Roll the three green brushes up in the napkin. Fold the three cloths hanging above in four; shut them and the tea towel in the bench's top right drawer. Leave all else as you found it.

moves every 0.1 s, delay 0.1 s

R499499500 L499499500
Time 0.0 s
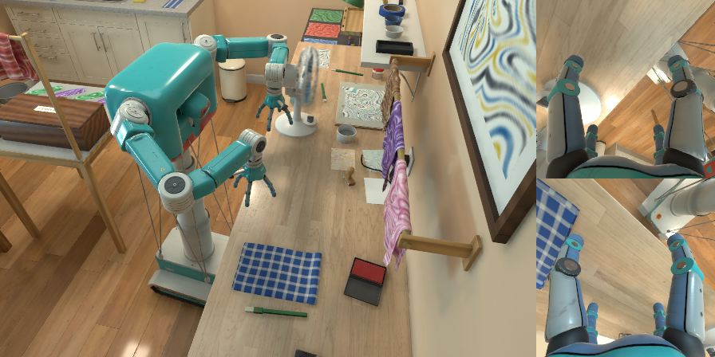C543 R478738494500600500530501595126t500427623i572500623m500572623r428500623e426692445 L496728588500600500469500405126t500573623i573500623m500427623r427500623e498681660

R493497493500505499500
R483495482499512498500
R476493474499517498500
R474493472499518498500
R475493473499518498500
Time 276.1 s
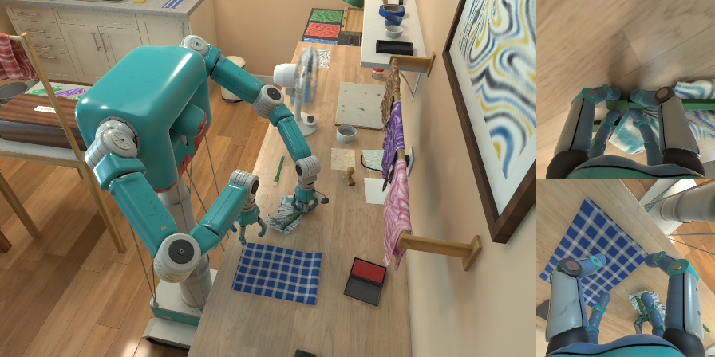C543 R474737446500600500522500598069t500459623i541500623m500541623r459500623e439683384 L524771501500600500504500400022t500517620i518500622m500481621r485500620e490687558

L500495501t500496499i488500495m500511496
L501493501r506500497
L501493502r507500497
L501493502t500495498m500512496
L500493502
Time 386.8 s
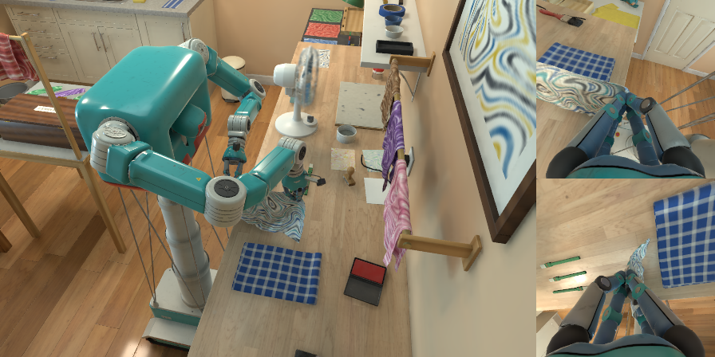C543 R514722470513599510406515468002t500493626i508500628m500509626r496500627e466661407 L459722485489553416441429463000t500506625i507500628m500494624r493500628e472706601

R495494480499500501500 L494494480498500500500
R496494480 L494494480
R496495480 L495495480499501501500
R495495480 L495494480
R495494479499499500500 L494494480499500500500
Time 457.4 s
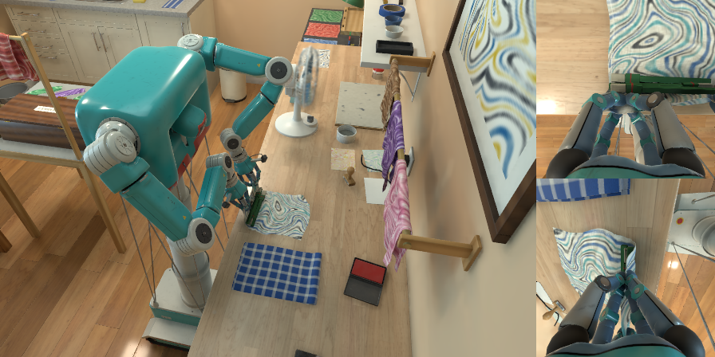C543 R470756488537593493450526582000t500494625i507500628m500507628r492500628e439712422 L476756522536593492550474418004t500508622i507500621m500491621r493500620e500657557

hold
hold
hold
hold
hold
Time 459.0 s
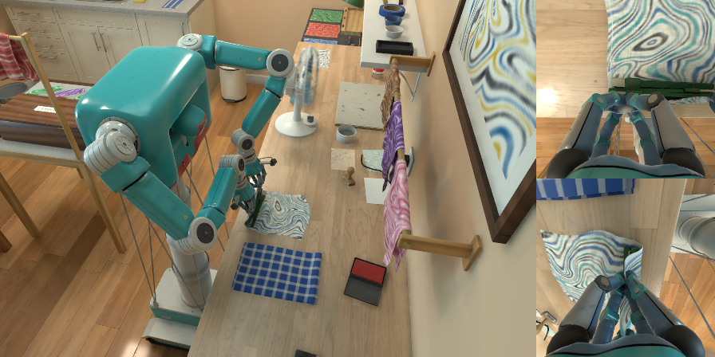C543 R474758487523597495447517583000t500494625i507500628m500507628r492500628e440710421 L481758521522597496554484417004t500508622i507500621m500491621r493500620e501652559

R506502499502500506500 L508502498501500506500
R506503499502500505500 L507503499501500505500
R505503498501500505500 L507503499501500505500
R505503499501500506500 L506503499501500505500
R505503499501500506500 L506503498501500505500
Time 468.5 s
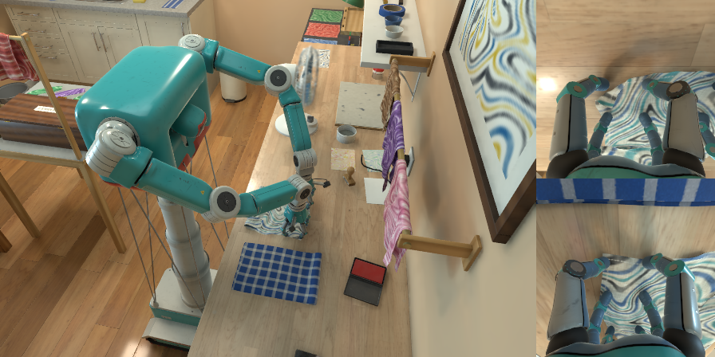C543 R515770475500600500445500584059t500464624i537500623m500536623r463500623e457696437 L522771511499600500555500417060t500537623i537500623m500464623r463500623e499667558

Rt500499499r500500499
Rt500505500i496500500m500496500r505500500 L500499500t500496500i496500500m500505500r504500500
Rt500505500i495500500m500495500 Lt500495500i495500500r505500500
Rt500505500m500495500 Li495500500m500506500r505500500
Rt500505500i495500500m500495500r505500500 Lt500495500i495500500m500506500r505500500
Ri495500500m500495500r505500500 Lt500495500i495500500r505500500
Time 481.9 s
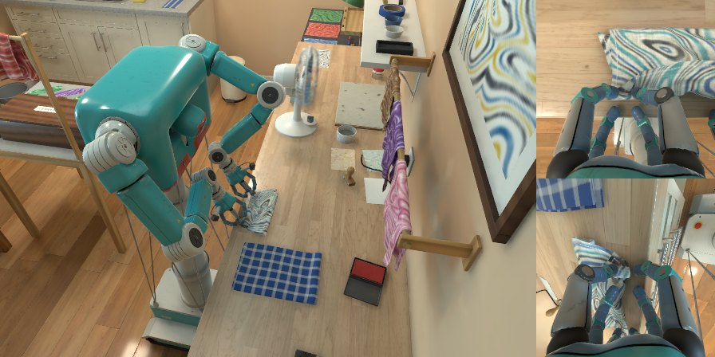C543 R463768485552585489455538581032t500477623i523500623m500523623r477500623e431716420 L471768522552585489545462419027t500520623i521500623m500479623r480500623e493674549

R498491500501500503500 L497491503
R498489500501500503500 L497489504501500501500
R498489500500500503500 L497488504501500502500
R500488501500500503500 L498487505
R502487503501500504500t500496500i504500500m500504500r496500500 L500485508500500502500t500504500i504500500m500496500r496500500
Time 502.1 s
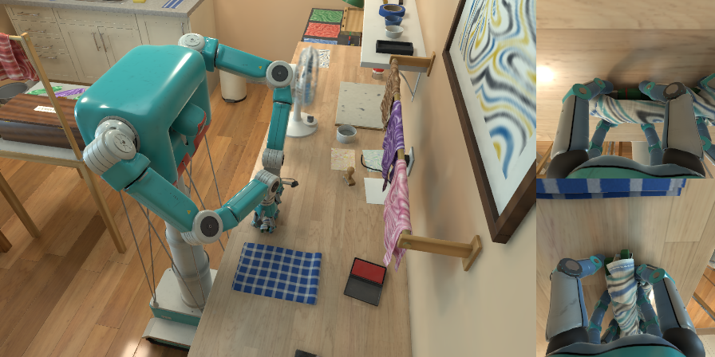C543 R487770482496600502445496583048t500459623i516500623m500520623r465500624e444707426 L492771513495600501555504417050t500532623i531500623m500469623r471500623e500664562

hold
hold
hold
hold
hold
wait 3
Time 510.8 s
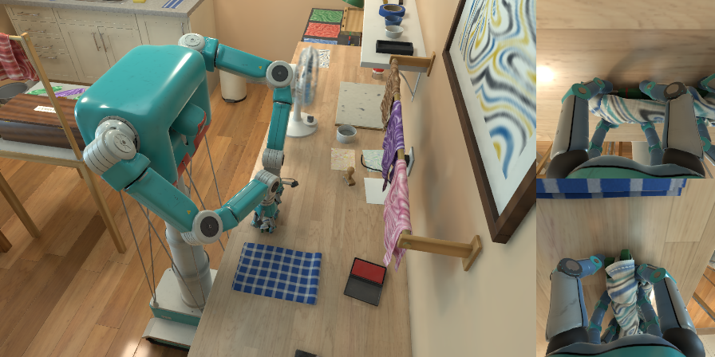C543 R487770482496600502445496583050t500459623i519500623m500522623r465500624e444707426 L492771513495600501555504417051t500534623i532500623m500469623r470500623e500664562

R499500499i519500499r489500500 Lt500507500i511500500m500490500r490500500
Rt500497500i508500499m500507499r491500500 Lt500503500i509500500m500496500r495500500
Rr492500500
Rt500498500
Rr495500500
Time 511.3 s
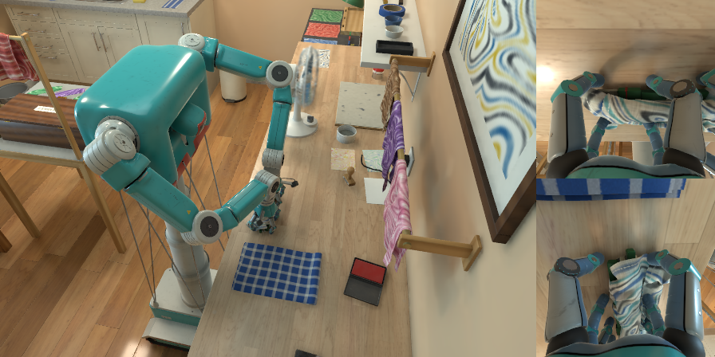C543 R487770482495600501445496583076t500455623i545500623m500545623r455500623e444707426 L492771513495600502555504417072t500543623i545500623m500457623r457500623e500664562

hold
R500499499r497500500 Li500500499
hold
Rr499500500 Li498500500
R499498500t500495500i504500500m500504500r496500500 Lt500504500i501500500m500496500r496500500
R499493500t500492500i506500500m500506500r494500500 L499494500t500506500i503500501m500494500r494500500
R500488500t500495500r496500500 L499488500
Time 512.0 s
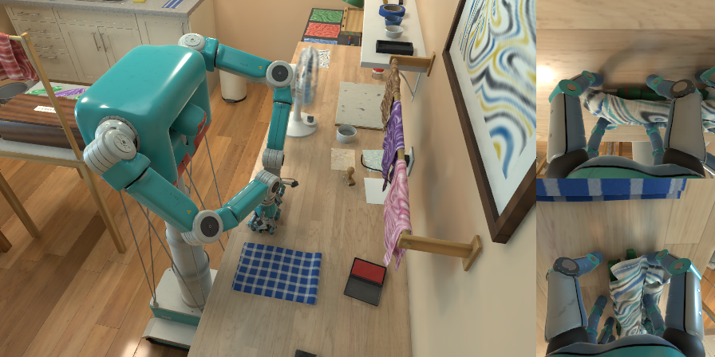C543 R487770482495600501445496583079t500453623i545500623m500545623r451500623e444707426 L492771513495600501555504417074t500544623i545500623m500457623r456500623e500664562

R500485500t500499500r500500501 L500485500
R499485500 L499485501
R497483493500500499500r502500500 L501479505499500496500
R495480485499500498500 L502473510498500492500e505473507
R494479480499500498500 L502470513498500490500e504469510
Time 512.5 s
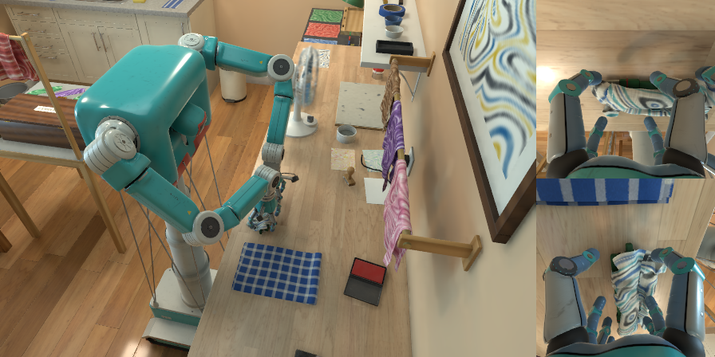C543 R487763481496600501445497583088t500449623i550500623m500550623r448500623e445706423 L492763514497600501555502417083t500549623i548500623m500452623r451500623e501658564

R494479480500500498500 L502470514498500490500e503472513
R494479481500500498500 L503470514498500490500e501475515
R494481481499500498500 L503472514498500491500e501478515
R497486487 L502481509499500494500
hold
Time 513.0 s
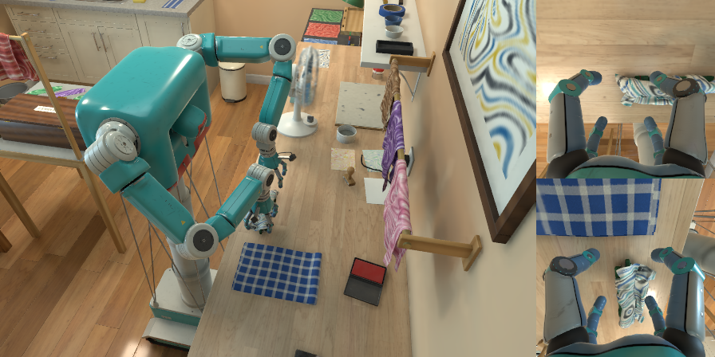C543 R484753470500600500444500583088t500449623i550500623m500550623r449500623e443704411 L494748521515599497555489417083t500549623i548500623m500452623r451500623e503643571

L499500501
hold
L499498500
hold
R499499502t500507500i492500500m500492500r508500500 L498500498499500502500t500492500i493500500m500508500r508500500
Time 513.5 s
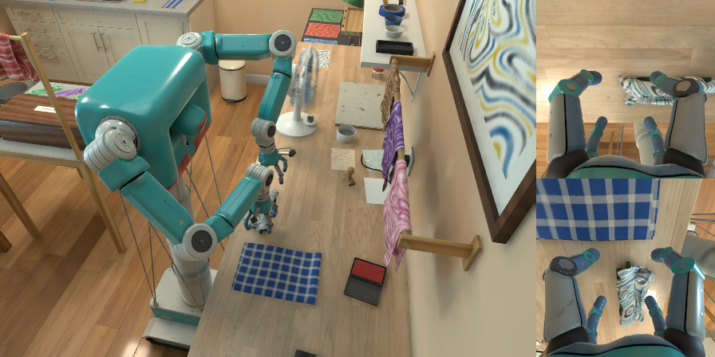C543 R484751469500600500444500583088t500449623i550500623m500550623r449500623e443703410 L495746521517598497554488417083t500549623i548500623m500452623r451500623e503642572

R500502504t500512500i488500500m500487500r512500500 L498503495497501506500t500498500i498500500m500503500r503500500
R501504506i488500500m500488500r512500500 L498506493496502509500t500494500i492500500m500508500r508500500
R501504507t500511500i488500500m500488500r512500500e501506506 L498507492496502510500t500495500i495500500
R500504507t500511500i488500500m500488500r512500500 L497507491495501511500i495500500m500505500r505500500
R500504506t500502500i497500500m500497500r503500500 L496507491495501511500t500495500i495500500m500504500r505500500
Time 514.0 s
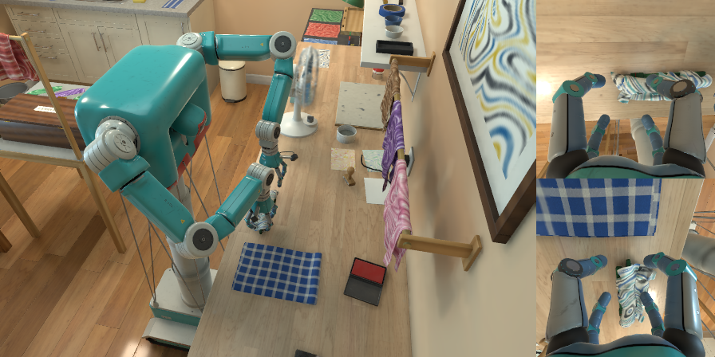C543 R485753471500600500444500583062t500462623i538500623m500538623r462500623e443704412 L494749519506599492554490416070t500542623i542500623m500459623r459500623e503644573

R501503506t500506499i491500498m500491498r509500498 L497506491495502510500i495500499m500505499r505500499
R501504507t500502500i499500500m500499500r501500500 L497507491495502510500i497500500m500502500r502500500
R500504507t500504499i495500499m500495499r505500499 L497507492495502510500t500497499i495500499m500504499r504500499
R500504507t500501501i499500501m500500501r500500501 L496507492495502510500t500499500i501500500m500500501r500500501
R500504506t500501500i497500500m500498500r502500500 L496507492495502510500i501500500
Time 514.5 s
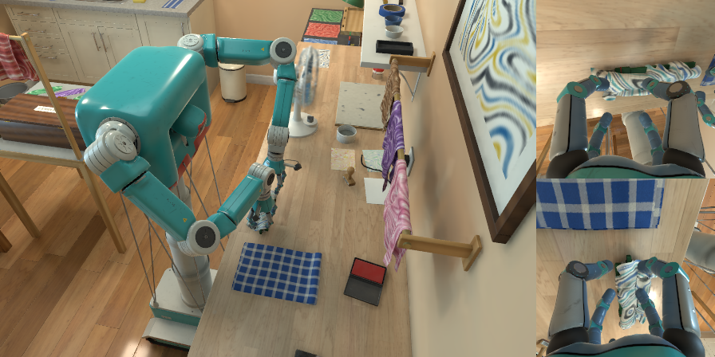C543 R486756474500600500444500583046t500470623i529500623m500529622r470500622e444706416 L492753514486598483553493416060t500537623i536500623m500464623r464500623e503651576

R501504506t500505499i493500498m500493498r507500498 L497507491495501510500
R501504507t500501500i499500500m500499500r501500500 L497507491496501510500
R501504507i502500501m500502501r499500501 L496507492496502510500
R500503505 L497506494496502508500
Rr498500501
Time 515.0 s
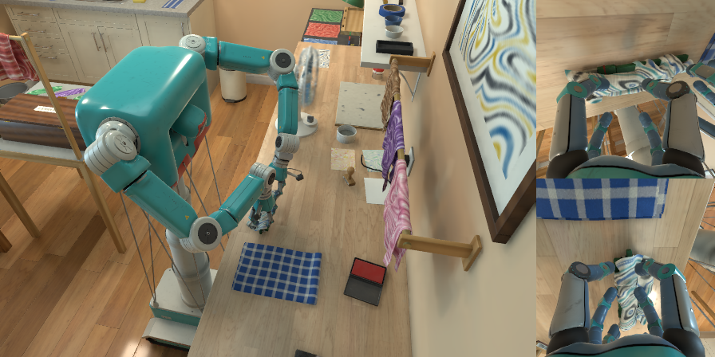C543 R486759478500600500444500583041t500472623i526500623m500526622r473500622e445706419 L490757509467591476552496415060t500536623i536500623m500463624r463500624e501663578

L499499499499500501500
Ri501500500
hold
R499500501 L499500500
R499503501 L499503500
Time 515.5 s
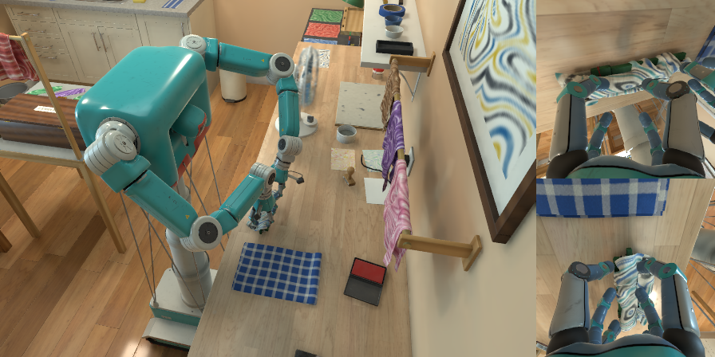C543 R486759478500600500444500583043t500471623i528500623m500528623r472500623e445706420 L490758508463589474551496414060t500536623i536500623m500463624r463500624e501666579

R499506501 L499505500
R499507501 L499505501
R500506501 L499504501
R500506501 L499504500
R499506501 L499505500
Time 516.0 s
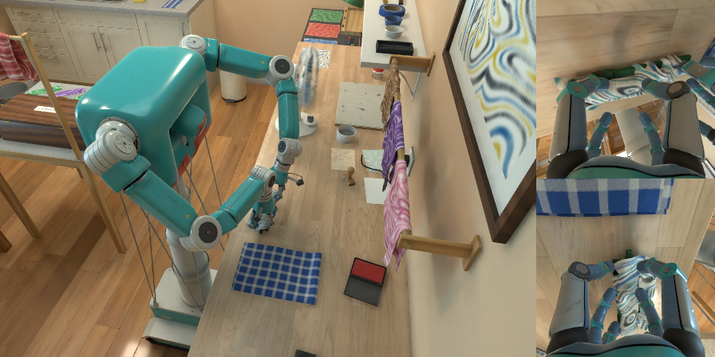C543 R487763479500600500444500583043t500471623i529500623m500528623r472500623e444707421 L490761508464589474551496414060t500536623i536500623m500463624r463500624e500668578

R499506501 L499505500
R500505500 L500503500
hold
L499499500
hold
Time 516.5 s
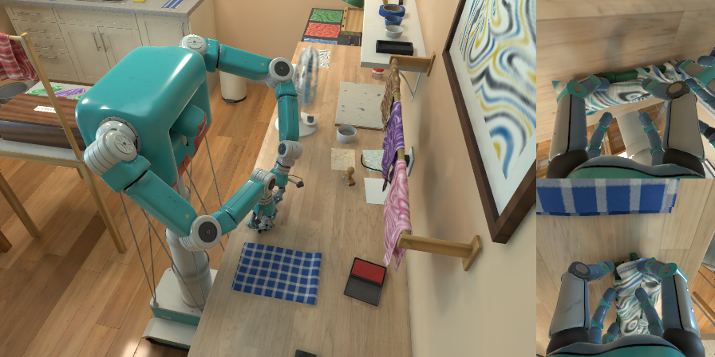C543 R487766479500600500444500583043t500471623i529500623m500528623r472500623e444708422 L490763508464589474551496414060t500536623i536500623m500463624r463500624e500670578

hold
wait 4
Rt500505500i495500500m500495500r505500500
hold
Rt500505500i495500500m500495500r506500500
Rt500505500i495500500m500495500r506500500
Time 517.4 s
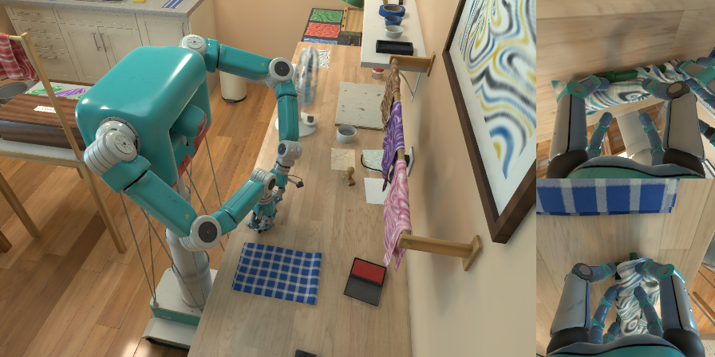C543 R487766479500600500444500583036t500476623i525500623m500525623r475500623e444708421 L490763508464589474551496414060t500536623i536500623m500463624r463500624e500670578

Rt500505500i495500500m500495500r506500500
Rt500505500i494500500m500495500r506500500
Rt500505500i494500500m500495500r506500500
Rt500505500i494500500m500494500r506500500
Rt500505500i494500500m500494500r506500500
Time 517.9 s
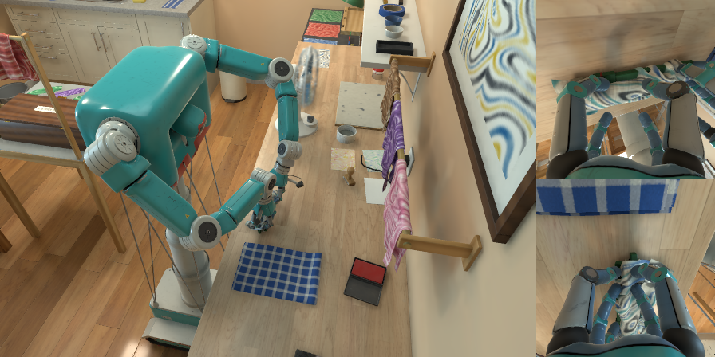C543 R487766479500600500444500583023t500483623i518500624m500519624r483500624e444708421 L490763508464589474551496414060t500536623i536500623m500463624r463500624e500670578

Rt500505500i494500499m500493499r507500499
Rt500505500i494500499m500493499r507500499
Rt500505500i494500500m500493499r508500499
Rt500505500i495500500m500493499r507500499
Rt500506500i494500500m500493499r508500499
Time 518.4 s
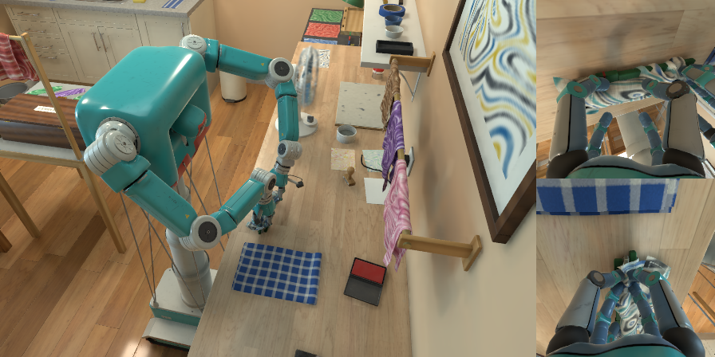C543 R487766479500600500444500583010t500489624i511500624m500513624r488500625e444708421 L490763508464589474551496414060t500536623i536500623m500463624r463500624e500670578

R499500500t500507499i493500499r506500498
Ri491500500m500497498r504500497
Rt500506497i490500499m500493497r510500496
Rt500511494i486500491m500486493r517500492
Rt500511494i485500490m500486494r518500492
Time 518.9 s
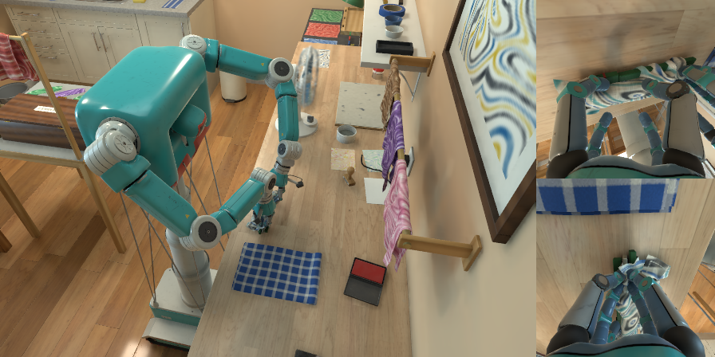C543 R487765479500600500444500583005t500491625i509500628m500510624r489500626e444708421 L490763508464589474551496414060t500536623i536500623m500463624r463500624e500670578

R498501500t500512494i484500489m500486493r518500491
Rt500512494i482500489m500485492r519500490
Rt500513493i481500488m500484491r520500488
Rt500514492i480500487m500483490r522500487
Ri478500486m500482489r523500486
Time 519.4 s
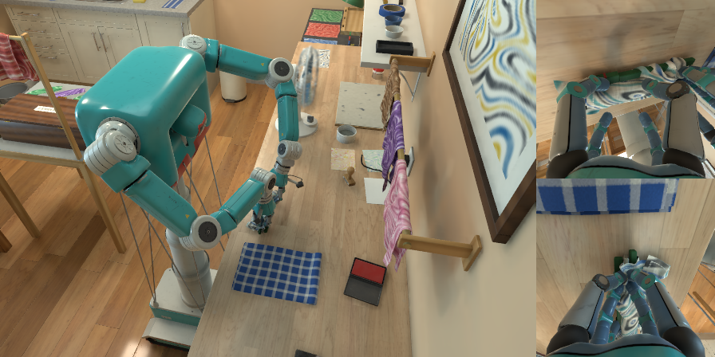C543 R487765479500600500444500583002t500493625i510500626m500508624r490500626e444708421 L490763508464589474551496414060t500536623i536500623m500463624r463500624e500670578

Rt500515491m500481488r524500486
hold
hold
hold
hold
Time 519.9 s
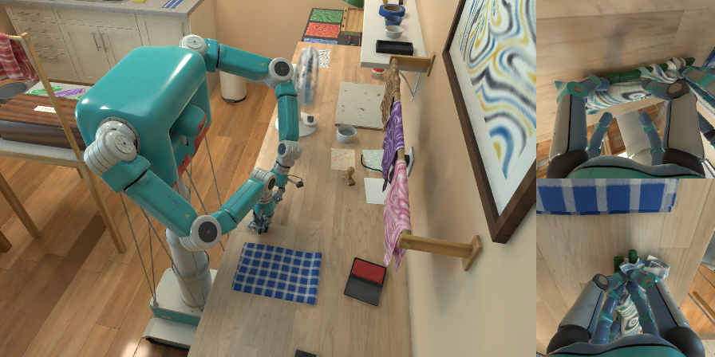C543 R487765479500600500444500583002t500493624i509500626m500508624r490500626e444708421 L490763508464589474551496414060t500536623i536500623m500463624r463500624e500670578

hold
hold
hold
hold
hold
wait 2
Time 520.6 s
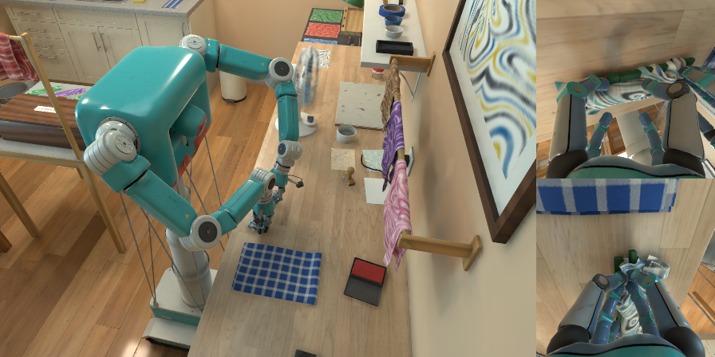C543 R487765479500600500444500583002t500493624i509500626m500508624r490500626e444708421 L490763508464589474551496414060t500536623i536500623m500463624r463500624e500670578

hold
hold
hold
hold
R499499500 L499500500
R499498500 L499502500
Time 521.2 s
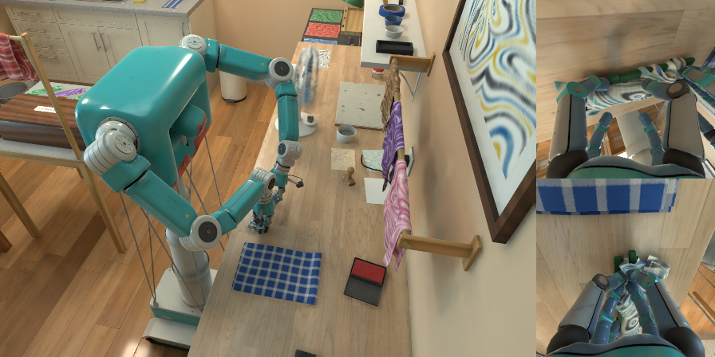C543 R487765479500600500444500583002t500493624i509500626m500508624r490500626e444708421 L490763508464589474551496414060t500536623i536500623m500463624r463500624e500670578

R499497500 L500503500
R499497500 L500502501
R499497500 L501501503
L504500505
Ri478500486 L505499506
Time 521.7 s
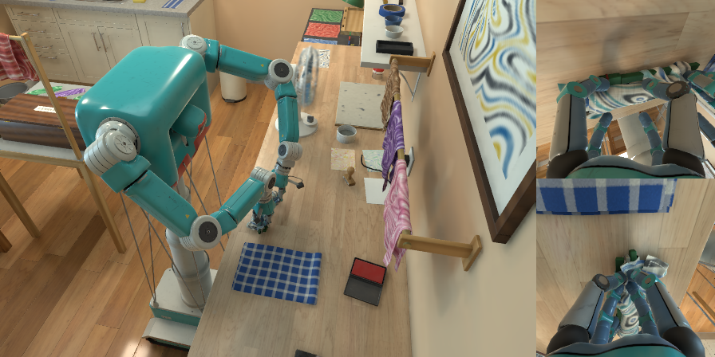C543 R487765479500600500444500583002t500493624i509500626m500508624r491500626e444707421 L490765508464589474551496414060t500536623i536500623m500463624r463500624e499671578

L505499507
L505499507
L505499507
L504498507
L504498508
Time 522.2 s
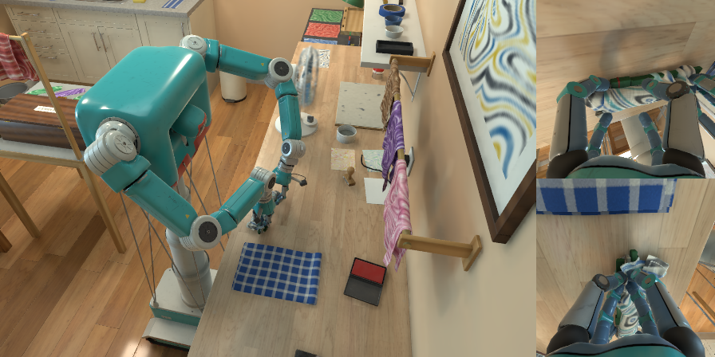C543 R487765479500600500444500583002t500493624i509500625m500508624r491500626e444707421 L493765512464589474551496414060t500536623i536500623m500463624r463500624e499671581

L505499509
L505499510
L504499510
L504499509
L505499509
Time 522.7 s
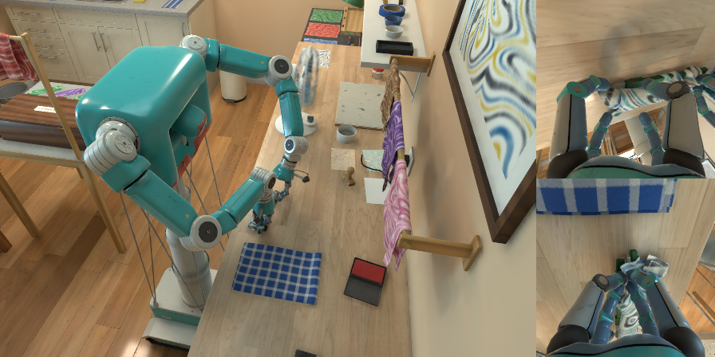C543 R487765479500600500444500583002t500493624i509500625m500508624r491500626e444707421 L496765517463589474551496414060t500536623i536500623m500463624r463500624e499671584

L505498509
hold
hold
L499499500
hold
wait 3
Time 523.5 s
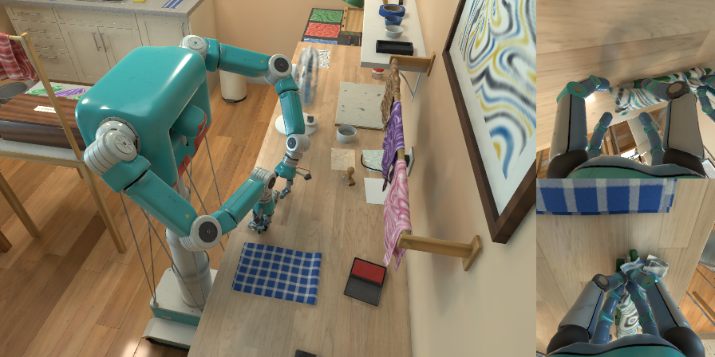C543 R487765479500600500444500583002t500493624i509500625m500508624r491500626e444707421 L498765519463589474551496414060t500536623i536500623m500463624r463500624e498671587

hold
hold
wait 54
L496496492
L493493484
L492491480
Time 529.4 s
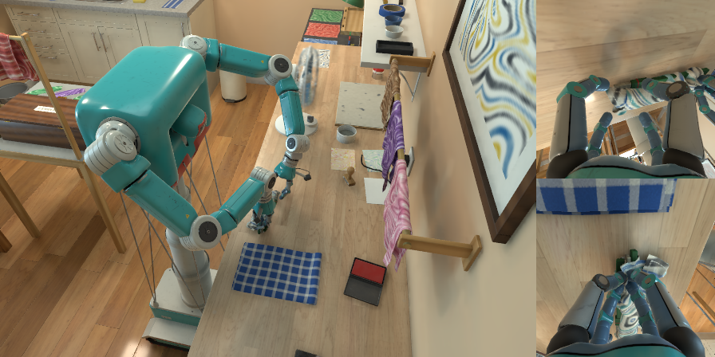C543 R487765479500600500444500583002t500493624i509500625m500508624r491500626e444707421 L497764517463589474551496414060t500536623i536500623m500463624r463500624e499671586

L491492481
L490495484e502496487
L489499488e502498486
L489501489e500502490
L489502490e500503490
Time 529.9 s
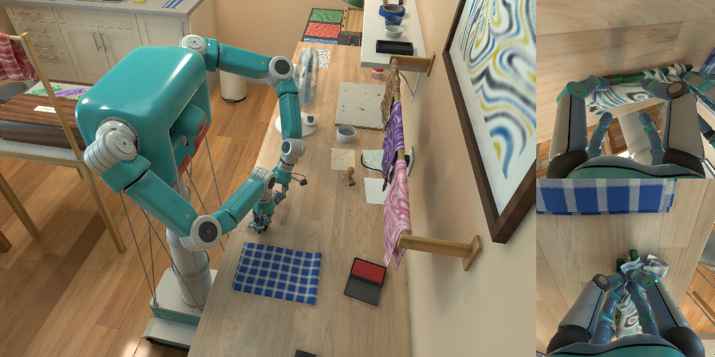C543 R487765479500600500444500583002t500493624i509500625m500508624r491500626e444707421 L492762509463589474551496414060t500536623i536500623m500463624r463500624e500669579

L492504494e499504493
L496504498
L498505500
L498505500
L500503500
